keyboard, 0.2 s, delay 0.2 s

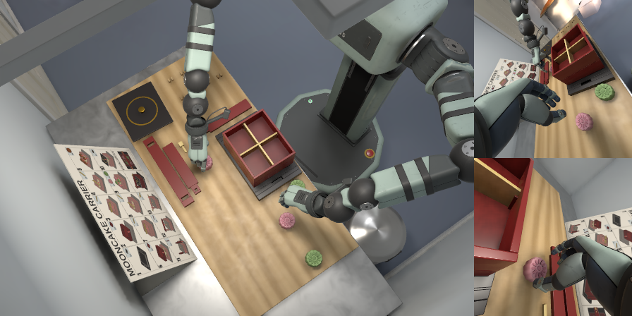R -137 1284 445, 0 100 1, -4 1 -100, 38, tips 13 4 105, 13 74 105, 5 37 62, -9 34 56. L 124 1177 285, 0 100 -1, 87 0 -49, 16, tips 13 -25 105, 18 -54 105, 4 -53 105, -11 -54 102. Base. Camera 1351, -3 94 33, 100 3 0

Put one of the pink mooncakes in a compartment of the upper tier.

R> a1 w1 L> a1 w1 x1
